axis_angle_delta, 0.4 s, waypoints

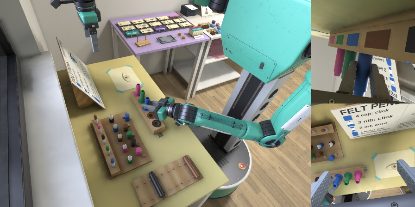R 634 -355 343, 0 0 -100, -8 -100 0, 110. L 468 -177 66, 40 -85 -34, 90 43 -1, 22. Base. Camera 812 344 733, -41 -55 -72, -85 53 8

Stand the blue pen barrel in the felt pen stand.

right position: 0.0 0.0 0.0
left position: 0.0 0.0 0.0; gripper: 3.6
base: 0.0 0.0 0.0
